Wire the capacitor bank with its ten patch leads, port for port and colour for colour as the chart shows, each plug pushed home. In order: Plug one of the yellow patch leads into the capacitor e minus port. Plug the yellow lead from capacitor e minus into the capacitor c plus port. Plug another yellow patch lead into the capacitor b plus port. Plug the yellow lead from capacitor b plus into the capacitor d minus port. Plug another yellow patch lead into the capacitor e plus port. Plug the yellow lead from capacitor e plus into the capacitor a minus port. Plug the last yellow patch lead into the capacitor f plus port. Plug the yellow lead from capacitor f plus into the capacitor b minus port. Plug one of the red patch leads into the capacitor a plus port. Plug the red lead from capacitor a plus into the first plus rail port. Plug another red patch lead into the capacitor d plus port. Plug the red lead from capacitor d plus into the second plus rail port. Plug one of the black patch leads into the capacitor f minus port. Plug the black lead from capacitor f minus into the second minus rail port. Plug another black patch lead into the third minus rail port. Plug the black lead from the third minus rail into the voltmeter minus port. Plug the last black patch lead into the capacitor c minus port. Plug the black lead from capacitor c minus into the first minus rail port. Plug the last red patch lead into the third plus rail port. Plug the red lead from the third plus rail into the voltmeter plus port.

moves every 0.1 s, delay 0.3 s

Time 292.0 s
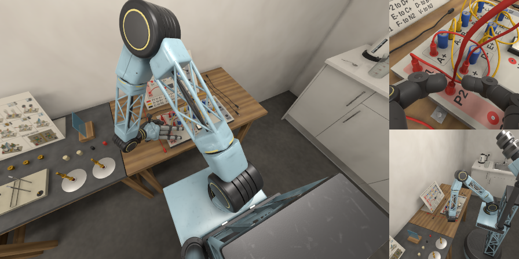C555 R455673380550550570583494445018t500478658i530623659m500520660r470624658e472536353

R488483499489500519500
R489484503487499521500
R490485504486498522500
R491486504487497521500
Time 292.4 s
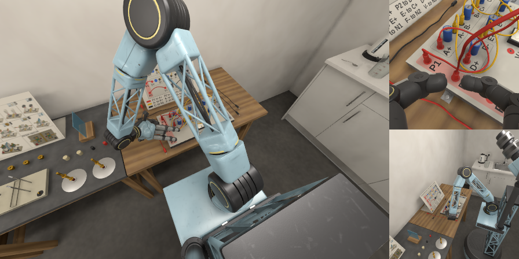C556 R449666375543562566583501445018t500478658i530623659m500519660r470624658e479528348

R491487504488497520500e548471474
R491488505488496520500e544475473
R492486504489495519500
R493486504489495517500
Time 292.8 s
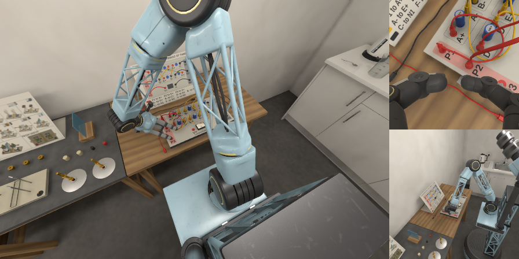C555 R444660376520582554582516446018t500478658i530623659m500519660r470624658e500514341

R493486503490495516500
R494484504491496513500
R496482503493496510500
R496482503494496508500
